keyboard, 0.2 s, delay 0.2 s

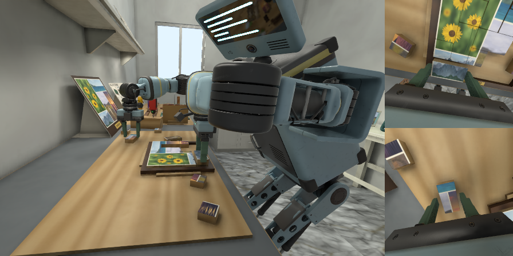R -283 253 811, 0 100 0, 100 0 -3, 51. L 40 238 572, 0 100 -1, -14 1 99, 78. Base. Camera 291, 1 25 97, 100 -4 0

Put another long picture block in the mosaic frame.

R> x21 L> f8 s1 x8
